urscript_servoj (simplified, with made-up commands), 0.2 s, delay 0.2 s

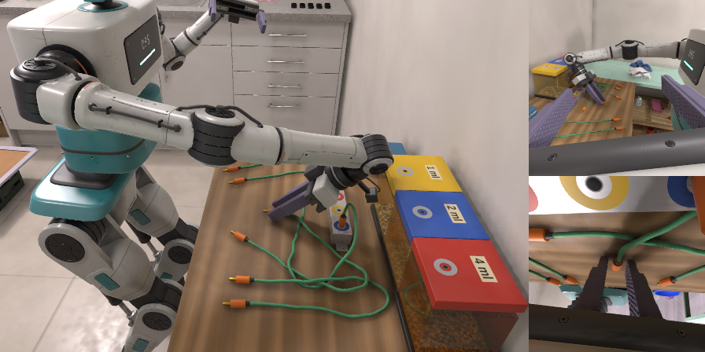R joints 82 12 -102 33 -58 114 -145, 454 -162 17, -70 14 -70, -20 -98 0, 26. L joints -8 51 46 115 -37 89 -33, 312 279 306, 19 -98 -7, -95 -20 24, 128. Torso joints 311. Base. Camera 482 -857 603, -7 81 -58, 100 9 1
right: servoj([1.4339, 0.2025, -1.7848, 0.5703, -1.0093, 1.9956, -2.5323])
right: rq_move(202)
left: servoj([-0.1411, 0.8864, 0.7966, 2.0107, -0.6410, 1.5552, -0.5814])
left: rq_move(0)
set_torso([0.311])
set_base([0.000, 0.000, 0.0000])

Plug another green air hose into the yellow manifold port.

right: servoj([1.4316, 0.2015, -1.7843, 0.5669, -1.0107, 1.9952, -2.5352])
right: rq_move(254)
set_base([0.000, 0.000, 0.0003])
